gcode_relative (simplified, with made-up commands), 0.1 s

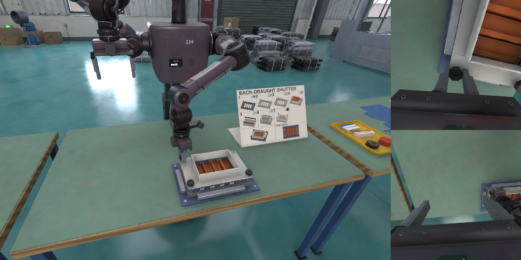R 344 -296 1212, 0 0 -100, 0 100 0, 110. L 468 -76 875, 0 1 -100, 99 13 0, 26. Base. Camera 1127 -214 1449, -81 24 -54, 26 96 3

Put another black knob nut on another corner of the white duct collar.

T2 G91 G1 X0.0 Y0.0 Z0.0 A0.0 B0.0 C0.0 S37.9
